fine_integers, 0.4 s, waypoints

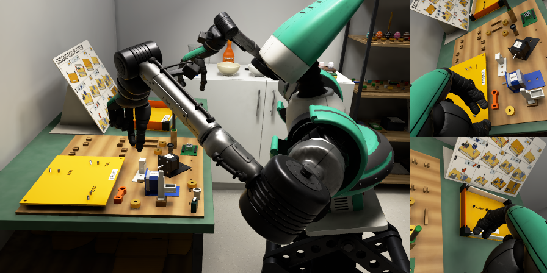R 456 -226 1052, 0 0 -100, 94 -34 0, 58, tips 15 9 124, 24 81 126, 6 84 125, -10 40 66, -21 39 60. L 459 261 1051, 0 0 -100, -54 84 0, 14, tips 15 -33 124, 23 -61 125, 7 -62 125, -10 -40 66, -21 -39 60. Base. Camera 180 975 1378, 17 -91 -38, -98 -20 3
45589,-22560,105232,25735,18007,79,5837,1526,914,12441,2377,8084,12561,599,8417,12535,-990,4036,6622,-2135,3924,5956,45905,26068,105068,8885,-30100,-26,1377,1500,-3259,12439,2339,-6114,12489,674,-6158,12486,-981,-3980,6581,-2147,-3870,5987,0,0,0

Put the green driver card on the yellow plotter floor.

44628,-17579,102541,29518,10708,-5,3827,1522,1820,12449,2377,7261,12561,597,7285,12539,-994,4048,6608,-2102,3937,5978,45886,26058,105087,8884,-30101,-12,1325,1503,-3205,12436,2386,-6112,12489,670,-6076,12482,-986,-4032,6593,-2105,-3918,5957,-3,14,2
